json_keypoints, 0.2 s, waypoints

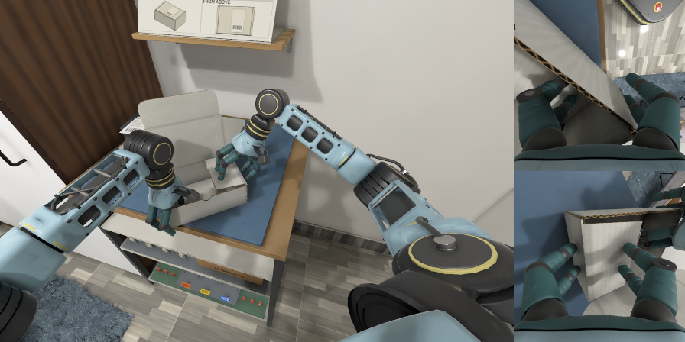R 525 -228 89, 13 49 -86, 12 86 50, 61, tips 19 -38 131, 19 40 131, -19 38 131, -19 -38 131. L 518 -51 28, -1 1 -100, -57 82 1, 70, tips 18 43 129, 19 -43 129, -19 -43 129, -19 43 129. Base. Head -33 43. Camera 120 -46 508, 61 -40 -68, -54 -84 0
{"right": {"points": [509.4, -285.8, 192.3, 520.3, -262.4, 68.2, 530.1, -192.8, 108.8], "thumb": [19.0, -37.6, 130.7], "index": [18.6, 39.8, 131.2], "middle": [-18.6, 37.6, 131.0], "ring": [-18.6, -37.8, 131.3]}, "left": {"points": [518.4, -52.4, 147.9, 491.8, -14.0, 28.5, 543.6, -88.0, 27.3], "thumb": [18.3, 43.1, 128.9], "index": [18.6, -43.5, 129.5], "middle": [-18.6, -43.0, 129.4], "ring": [-18.6, 43.0, 129.2]}, "base": [0.0, 0.0, 0.000], "head": [-0.575, 0.752]}

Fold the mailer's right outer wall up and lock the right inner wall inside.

{"right": {"points": [517.5, -263.0, 187.5, 521.4, -261.0, 62.0, 532.9, -191.6, 85.3], "thumb": [18.0, -36.8, 130.8], "index": [18.6, 34.8, 131.2], "middle": [-18.6, 30.6, 131.1], "ring": [-18.6, -36.8, 131.3]}, "left": {"points": [519.9, -54.7, 138.9, 495.6, -18.8, 20.8, 538.9, -80.6, 17.3], "thumb": [18.3, 43.4, 129.1], "index": [18.6, -40.5, 129.5], "middle": [-18.6, -45.9, 129.7], "ring": [-18.6, 42.0, 128.8]}, "base": [0.0, -0.1, 0.000], "head": [-0.571, 0.752]}
